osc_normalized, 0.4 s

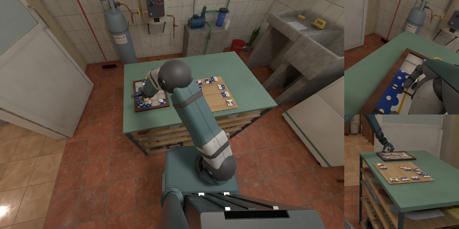R 554 409 25, -7 35 -93, 98 20 0, 30, tips 16 16 110, 17 77 107, 6 45 63. Base. Camera 7 172 723, 50 -1 -87, -2 -100 0

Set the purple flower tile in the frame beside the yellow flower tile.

[0.215, -0.415, 0.074, 0.079, -0.004, -0.253, 0.33, -0.002, -0.003, -0.013, -0.003, 0.006, 0.006, 0.000, -0.004, 0.053, 0.000, 0.000, 0.000]
